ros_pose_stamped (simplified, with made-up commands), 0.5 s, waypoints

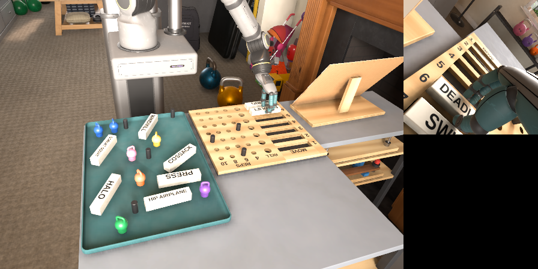R 342 390 38, 2 0 -100, 100 0 2, 29, tips 13 19 104, 18 61 105, 3 61 105. Base. Camera 1096 -95 548, -76 26 -60, 29 96 5
pose: {position: {x: 0.3422, y: 0.3901, z: 0.0382}, orientation: {x: 0.707, y: 0.707, z: 0.006, w: 0.009}}
gripper: {position: 0.0291}
thumb: {thumb_x: 0.0127, thumb_y: 0.0189, thumb_z: 0.1044}
index: {index_x: 0.0176, index_y: 0.0606, index_z: 0.1055}
middle: {middle_x: 0.0034, middle_y: 0.0605, middle_z: 0.1053}
base: {forward: 0.0000, left: 0.0000, turn_left: 0.000}

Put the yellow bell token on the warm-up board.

pose: {position: {x: 0.3712, y: 0.2436, z: 0.0869}, orientation: {x: 0.855, y: 0.518, z: 0.002, w: 0.006}}
gripper: {position: 0.0360}
thumb: {thumb_x: 0.0127, thumb_y: 0.0149, thumb_z: 0.1044}
index: {index_x: 0.0176, index_y: 0.0636, index_z: 0.1055}
middle: {middle_x: 0.0034, middle_y: 0.0636, middle_z: 0.1053}
base: {forward: -0.0001, left: 0.0000, turn_left: 0.000}
